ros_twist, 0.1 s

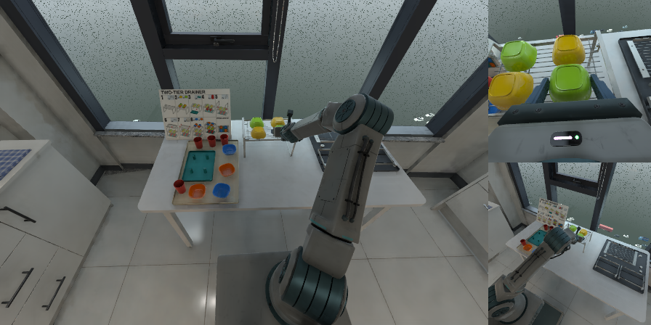R 775 -100 157, 80 -1 -61, -2 -100 -1, 81. Base. Camera 2 145 791, 66 -4 -75, -6 -100 0

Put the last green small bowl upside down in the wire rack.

twist: {linear: {x: 0.002, y: 0.001, z: -0.004}, angular: {x: 0.00, y: 0.00, z: 0.00}}
gripper: {position: 0.078}
cmd_vel: {linear: {x: 0.000, y: 0.000}, angular: {z: 0.00}}
